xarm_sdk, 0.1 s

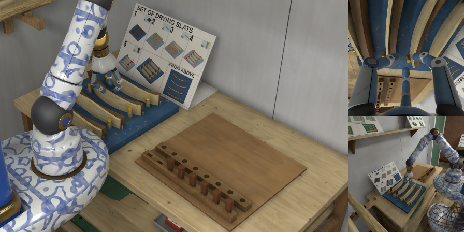R 454 234 150, 15 -3 -99, 95 -26 16, 34, tips 0 -26 146, 22 12 147, -22 12 147. Base. Camera -571 -1032 1240, 59 54 -60, 69 -73 2
arm.set_servo_cartesian([454.0, 233.8, 149.9, 171.0, -0.5, 74.6])
arm.set_gripper_position(206)
arm.move_thumb(0.0, -25.5, 146.4)
arm.move_index(22.1, 12.1, 146.5)
arm.move_middle(-21.6, 12.3, 146.7)
base.move(0.0, 0.0, 0.0)

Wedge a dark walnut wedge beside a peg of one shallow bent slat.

arm.set_servo_cartesian([442.5, 180.5, 149.6, 172.0, 0.1, 76.6])
arm.set_gripper_position(207)
arm.move_thumb(0.0, -25.6, 146.4)
arm.move_index(22.2, 12.3, 146.5)
arm.move_middle(-21.4, 12.2, 146.6)
base.move(-0.1, -0.2, 0.0)
